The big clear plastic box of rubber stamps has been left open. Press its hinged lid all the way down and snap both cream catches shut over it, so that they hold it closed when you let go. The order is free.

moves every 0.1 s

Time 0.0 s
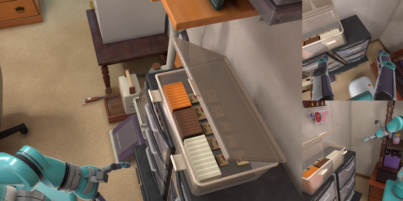C554 R484669307578562500493509401106t500437622i510562623m490562623e375646307

Rt500501500i500499500m500499500
R506495507500498500500t500509500i500491500m500491500
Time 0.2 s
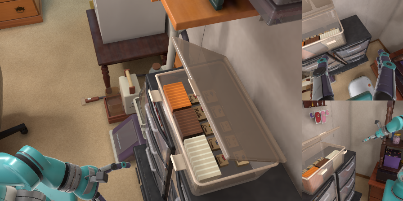C554 R484669308579562500494509401106t500438622i510561623m490561623e375646307

R515488519500495500500t500512500i500488500m500488500
R523483528500493500500t500511499i500489499m500489499
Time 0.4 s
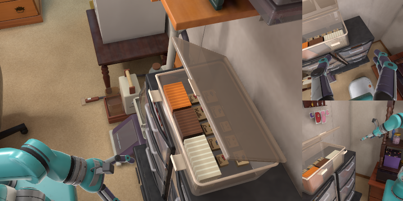C554 R488666313578562504498508400091t500446623i510552624m490552624e378644305

R526481533500492499500t500508499i500490499m500490499
R526480536499492499500t500506500i500489500m500489500
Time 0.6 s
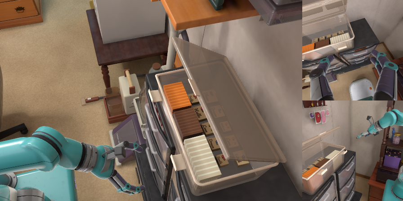C554 R494661321578562508504508400081t500451622i510546623m490546623e385641302

R527480537499492498500t500506500i500488500m500488500
R528480538500493498500t500506500i500488500m500488500
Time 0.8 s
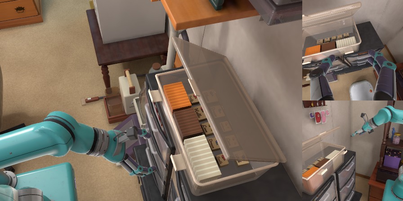C554 R500657329578561511509507401070t500454622i510539623m490539623e393639302

R527480537499493498500t500507500i500488500m500488500
R527481537499493497500t500508500i500488500m500488500
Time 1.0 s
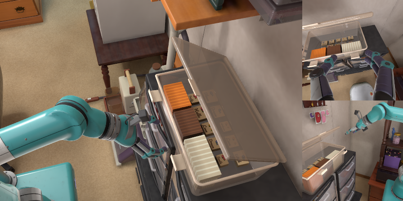C554 R506653337578561514514506401060t500458622i510532623m490532623e402637304

R527482537499493497500t500509500i500488500m500488500
R527483538499494497500t500509500i500488500m500488500
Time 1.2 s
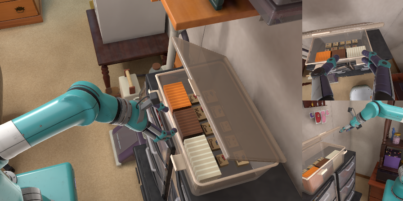C554 R512649345578560517519504402047t500464622i510525623m490525623e410636307

R527483539499494497500t500509500i500488500m500488500
R527485539499493497500t500512500i500488500m500488500
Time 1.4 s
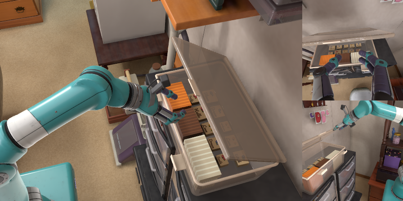C554 R518645354578559520523503403035t500469622i510518623m490518623e418637312

R528487539499493496500t500512500i500495500m500495500
R527489539500494496500t500512500i500494500m500494500
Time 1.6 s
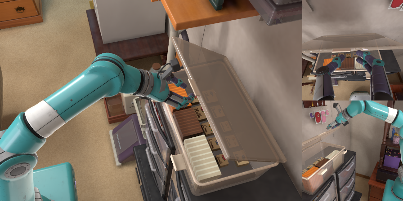C554 R524642363579557523528501404023t500477622i510514623m490514623e427639317

R526493538500494496500t500513500
R523496532500495496500t500504499i500495499m500495499
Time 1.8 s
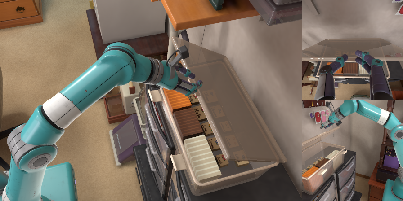C554 R529641371579556526532500405013t500484623i510512623m490512623e435642323

R518498524501496496500t500514494i500487495m500487495
R510499514t500504499i500497499m500497499
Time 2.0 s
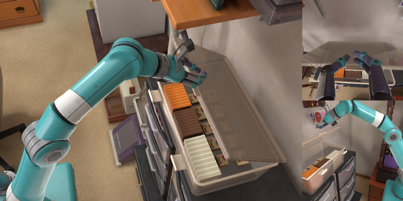C554 R533641376579554529534500406002t500490620i510506621m490506621e441646328

R504499505t500512496i500493497m500493497
Rt500497503i500506502m500506502
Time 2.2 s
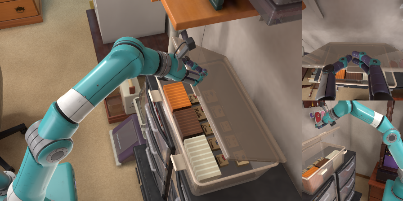C554 R533641377580553529534500406000t500494619i510504621m490504621e442647329

hold
hold
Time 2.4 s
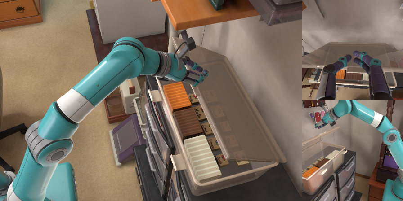C554 R533641377580553529534500406005t500489622i510509622m490509622e442647329

R500509499500500501500t500498501
R501522499499501502500
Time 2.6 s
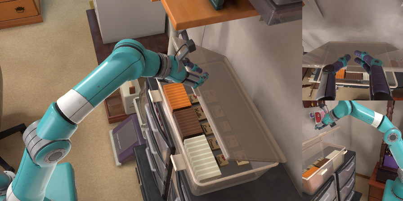C554 R533644376579554529534500406007t500488622i510510623m490510623e441646328

R497532499499502502500
R490538498499502503500
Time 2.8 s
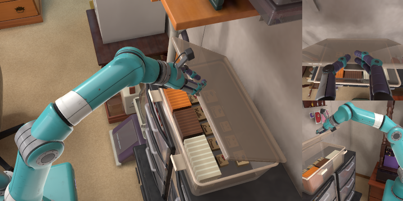C554 R532652376579555527532500405008t500488622i510510623m490510623e438644326

R485540496499502504500
R484541495499502504500
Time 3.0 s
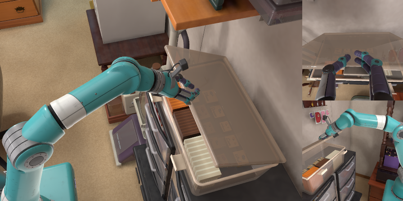C554 R529661375578557525531500405008t500488622i510510623m490510623e433642324

R486541496498503505500
R488540497498503505500
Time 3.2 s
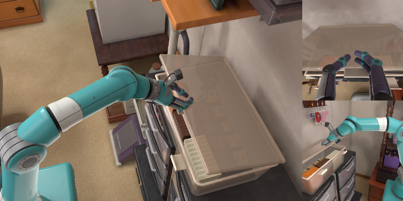C554 R526670374576560523529500404008t500488622i510511623m490510623e430640322

R492536498499502504500
R495531498499501503500
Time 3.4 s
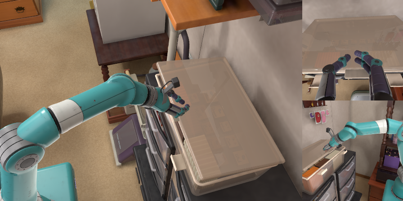C554 R524677374575562522528500404008t500488622i510511623m490511623e429640321

R497524499499501502500
R499517500499501502500
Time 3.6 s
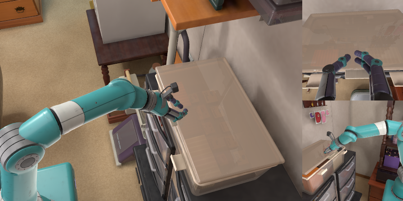C554 R524682374575563521527500404008t500488622i510511623m490511623e429640322

R500512500
R500507500500501501500
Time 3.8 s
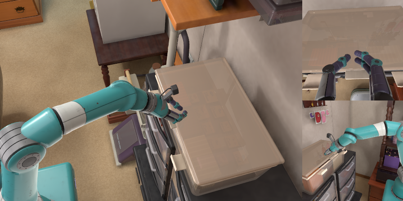C554 R524684374574564520526500404008t500488622i510511623m490511623e430640322

R499505500
R499505500
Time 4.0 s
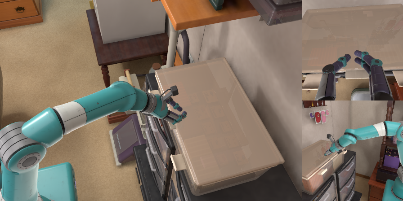C554 R523685374574564520526500403008t500488622i510511623m490511623e430640322

R500506500
R501505500
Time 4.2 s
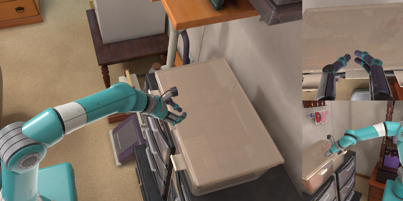C554 R523686374574564520526500403008t500488622i510511623m490510622e430640322

R500504500
R500504500m500501501
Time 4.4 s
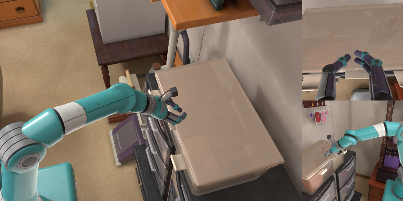C554 R523686374574564520526500403007t500488622i510511623m490510622e430640322

hold
hold
R494496502500499501500m500501502
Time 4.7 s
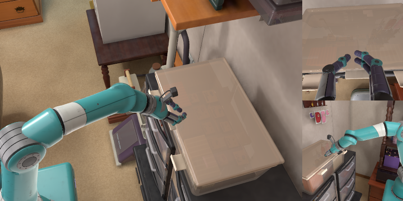C554 R523686374574564520526500403007t500488622i510511623m490510622e430640322

R487489505500499502500m500502502
R480489507500499501500m500501501
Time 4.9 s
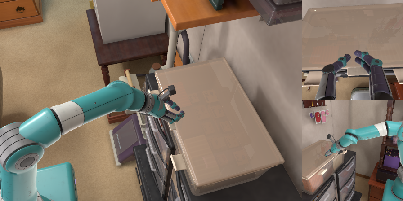C554 R521684375573565520527500404008t500488622i510511623m490511624e428640322

R475495508500499501500m500500499
R469501511499498502500m500499499
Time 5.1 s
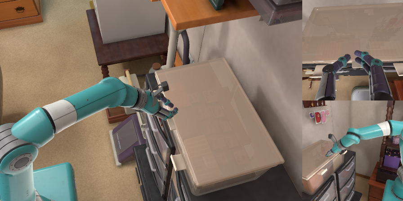C554 R515683376573565521528500404008t500488622i510511623m490511624e425639320

R465505512499498502500
R467509512500498501500
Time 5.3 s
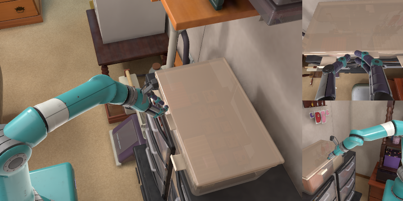C554 R507684379572566522529500404008t500488622i510511623m490511623e422638319

R471511512500498502500
R476514513
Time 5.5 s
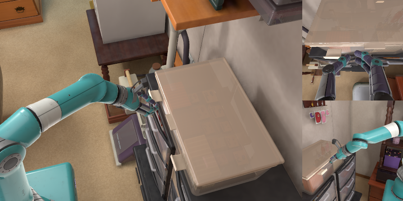C554 R501686382571567523530500405008t500488622i510511623m490511623e420638318

R481517514499499502500
R487522515499498502500
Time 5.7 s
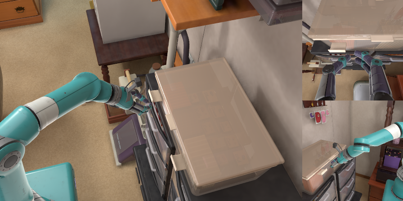C554 R496690385570567523531500405008t500488622i510511623m490511623e419638319

R491525515
R496525516500498501500
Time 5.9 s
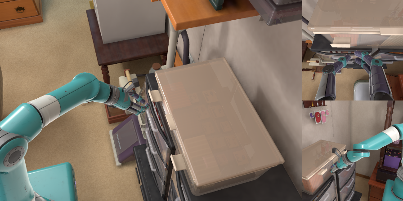C554 R494696388569568523532499405008t500488622i510511623m490511623e420638322

R499524517500498501500
R505516515500498501500
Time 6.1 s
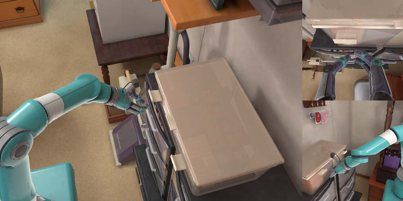C554 R494701392569569524533499406008t500488622i510511623m490511623e422639326

R510506513
R512497510500499501500
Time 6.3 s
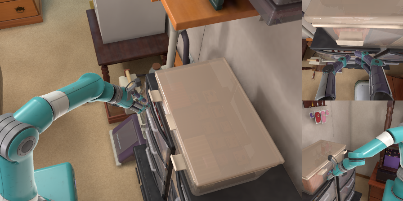C554 R496703395568569524534500406008t500488622i510511623m490511623e424641329

R511490508
R509483505
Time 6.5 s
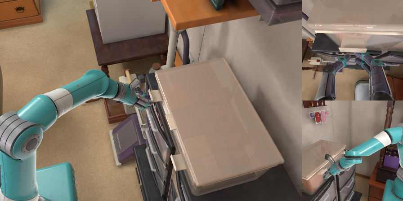C554 R498701397567570525535500406008t500488622i510511623m490511623e426641330

R508480502
R510483502
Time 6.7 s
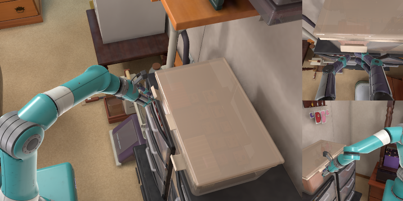C554 R500696397567570525535500406008t500488622i510511623m490511623e426642330

R511489503
R507495502
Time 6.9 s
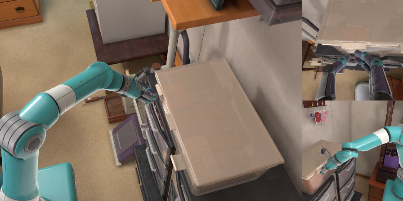C554 R503694398567570525535500406008t500488622i510511623m490511623e427642331

hold
hold
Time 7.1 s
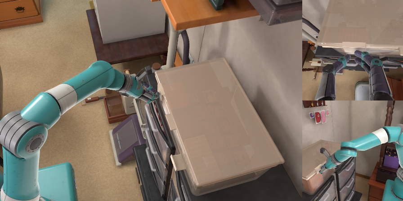C554 R503693398567570525535500406008t500488622i510511623m490511623e428642331

hold
R493501489500502500500
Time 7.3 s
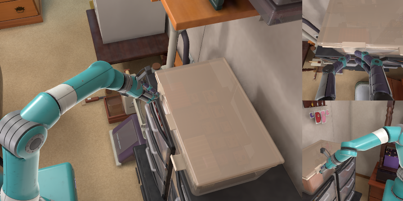C554 R503693398567570525535500406008t500488622i510511623m490511623e428642331

R486503477500504499500
R487504469501504499500
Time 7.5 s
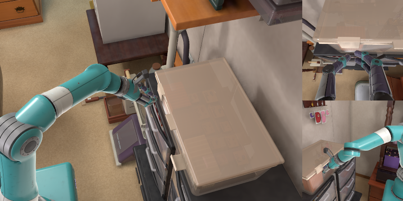C554 R500694393569569523532500405008t500488622i510511623m490511623e425640327

R492505465500504500500
R500507462500505500500
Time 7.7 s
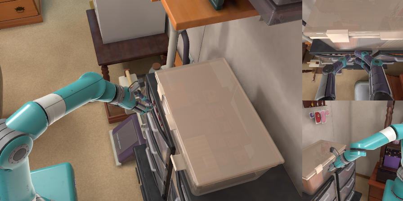C554 R498695386569569522530500404008t500488622i510511623m490511623e421638322

R505508459500506500500
R508509455499506500500
